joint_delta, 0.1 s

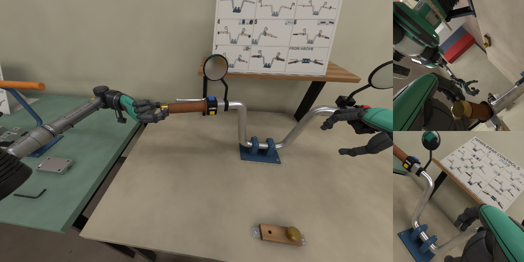R joints 76 119 -72 136 106 -18 -11, 423 -340 265, 43 17 -89, 83 32 46, 54, tips 15 12 124, 23 81 125, 6 81 125, -10 41 66, -22 40 59. L joints 72 43 -63 59 -23 96 -6, 553 140 255, 32 -95 1, 94 32 8, 26, tips 16 -26 124, 24 -67 126, 5 -67 125, -10 -43 56, -22 -41 51. Torso joints 245. Base. Head 3 34. Camera 143 4 524, 75 4 -66, 5 -100 -1

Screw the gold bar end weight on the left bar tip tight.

R501500499500501500499499t500500500i500500500m500500500r500500500l500500500 L500527513554430464377485t502469488i498517494m500515494r499499500l501501501 B500500500
